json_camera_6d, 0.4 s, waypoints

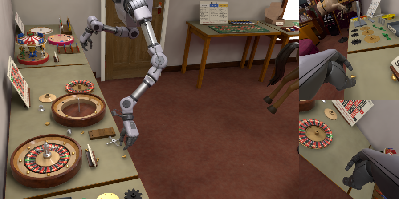R -485 -406 2295, 15 66 73, -90 40 -18, 10, tips 15 29 124, 22 64 126, 5 44 74, -11 40 66, -27 38 59. L -139 248 1554, -37 88 31, -64 -48 60, 13, tips 15 -27 125, 22 -66 126, 5 -44 74, -11 -40 66, -27 -38 60. Base. Camera 1078, 9 -86 -50
{"right": {"position": [-0.485, -0.406, 2.295], "rotation": [0.409, 0.635, -0.655, -0.900, 0.398, -0.176], "gripper": 0.010, "thumb": [0.015, 0.029, 0.124], "index": [0.022, 0.064, 0.126], "middle": [0.005, 0.044, 0.074], "ring": [-0.011, 0.040, 0.066], "little": [-0.027, 0.038, 0.059]}, "left": {"position": [-0.139, 0.248, 1.554], "rotation": [-0.676, -0.026, -0.736, -0.636, -0.483, 0.602], "gripper": 0.013, "thumb": [0.015, -0.027, 0.125], "index": [0.022, -0.066, 0.126], "middle": [0.005, -0.044, 0.074], "ring": [-0.011, -0.040, 0.066], "little": [-0.027, -0.038, 0.060]}, "base": [0.000, 0.000, 0.000]}

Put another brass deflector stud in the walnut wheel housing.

{"right": {"position": [-0.484, -0.408, 2.297], "rotation": [0.409, 0.635, -0.655, -0.900, 0.398, -0.176], "gripper": 0.010, "thumb": [0.015, 0.029, 0.124], "index": [0.022, 0.064, 0.126], "middle": [0.005, 0.044, 0.074], "ring": [-0.012, 0.040, 0.065], "little": [-0.027, 0.038, 0.059]}, "left": {"position": [-0.138, 0.248, 1.557], "rotation": [-0.677, -0.024, -0.736, -0.637, -0.482, 0.601], "gripper": 0.013, "thumb": [0.016, -0.027, 0.125], "index": [0.022, -0.066, 0.126], "middle": [0.005, -0.044, 0.074], "ring": [-0.011, -0.040, 0.066], "little": [-0.027, -0.038, 0.060]}, "base": [0.002, 0.003, 0.010]}
